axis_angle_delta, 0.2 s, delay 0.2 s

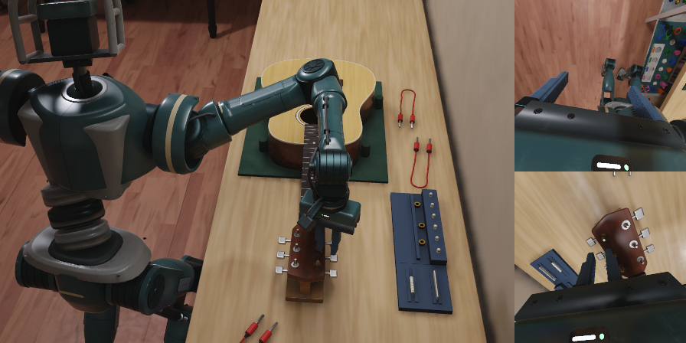R -111 -579 139, -1 0 -100, 13 99 0, 19. L 308 281 344, 0 0 -100, 0 -100 0, 110. Base. Camera -1027 -720 1119, 73 23 -65, 28 -96 -2

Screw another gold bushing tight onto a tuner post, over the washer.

right position: 6.9 -5.3 -0.8; rotation: 0.00 0.00 1.00 25.7
left position: 0.0 0.0 0.0
base: 0.0 0.0 0.0
